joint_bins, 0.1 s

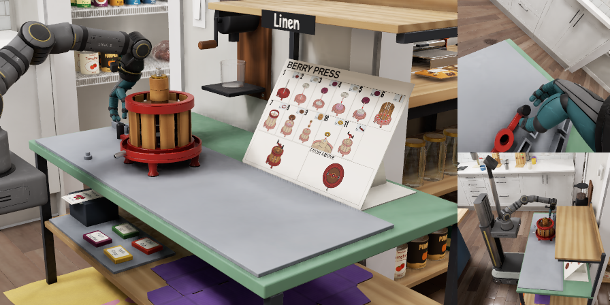R joints -40 62 -51 55 62 89 -91, 522 196 76, -15 -33 -93, -7 94 -32, 36, tips 13 15 104, 18 64 105, 4 63 105. Torso joints 493. Base. Camera -357 -1504 558, 57 76 -30, 80 -60 0

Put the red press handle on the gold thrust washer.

128 130 128 129 129 126 127 115 128 128 128 128 128 128 128 128 128 128 128 128 128
